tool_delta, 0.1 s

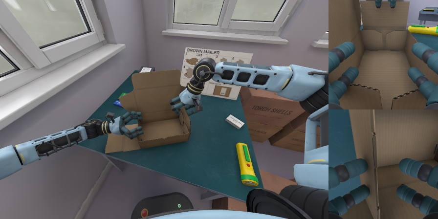R 81 392 338, -25 97 -5, -95 -26 -17, 31, tips 19 -23 109, 19 24 109, -19 24 109, -19 -24 109. L -114 428 309, 98 1 17, 17 0 -99, 67, tips 19 42 126, 19 -42 127, -19 -42 127, -19 42 127. Base. Head -9 47. Camera 533, 0 73 68, 100 0 0

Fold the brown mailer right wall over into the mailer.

R498490489502500500499t500500501i500499500m500501500r500500500 L490499499500501497501t500500501i500500500m500495500r500501500 B500500500
